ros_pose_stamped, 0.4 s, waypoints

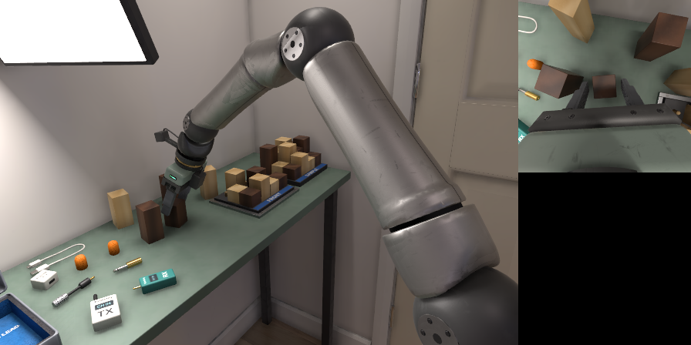R 697 -148 56, 42 12 -90, 27 -96 0, 60. Base. Camera 19 384 462, 57 -73 -37, -80 -60 -5
pose: {position: {x: 0.6973, y: -0.1478, z: 0.0556}, orientation: {x: -0.965, y: -0.134, z: -0.221, w: 0.032}}
gripper: {position: 0.0600}
base: {forward: 0.0000, left: 0.0000, turn_left: 0.000}

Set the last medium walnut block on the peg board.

pose: {position: {x: 0.6973, y: -0.1475, z: 0.0553}, orientation: {x: -0.965, y: -0.134, z: -0.222, w: 0.031}}
gripper: {position: 0.0200}
base: {forward: -0.0001, left: 0.0000, turn_left: 0.000}
